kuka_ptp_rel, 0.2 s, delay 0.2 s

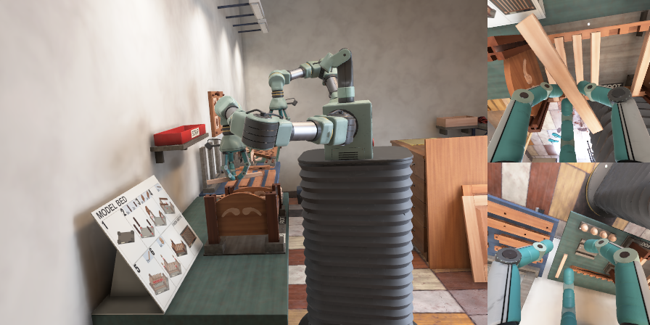R joints -14 133 27 117 -78 94 100, 363 -321 341, 0 0 -100, 0 100 0, 52, tips 0 -34 147, 29 17 147, -30 17 147. L joints 99 61 -82 119 -126 132 -46, 400 314 232, -4 4 -100, 54 -84 -5, 21, tips 0 23 146, 13 -10 144, -12 -10 144. Torso joints 348. Base. Camera -28 1540 506, 30 -94 -17, -95 -29 -8

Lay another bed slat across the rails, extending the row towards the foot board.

R: PTP_REL {A1 -0.13, A2 -0.09, A3 -0.01, A4 0.26, A5 -0.09, A6 -0.29, A7 0.33}
R: GRIP(52.4)
L: PTP_REL {A1 -5.59, A2 -4.29, A3 -0.30, A4 2.00, A5 -3.07, A6 -3.04, A7 0.36}
L: GRIP(5.9)
SET_torso({t1 1.9})
